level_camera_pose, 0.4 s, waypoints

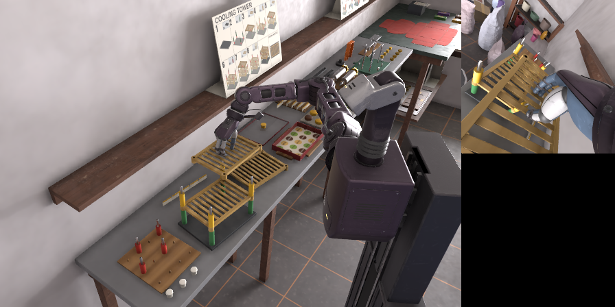R -5 864 1136, 0 100 0, -68 0 -73, 35, tips 11 16 105, 20 62 105, 6 65 105, -9 36 47, -19 35 43. Base. Camera 1090, 0 61 79, 100 -1 0
R499716534500600500432500427035t500500500i500500500m500500500r500500500l500500500 B500500500

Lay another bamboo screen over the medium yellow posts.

R484712509500600500432500427020t504527492i499488497m499487496l500500501
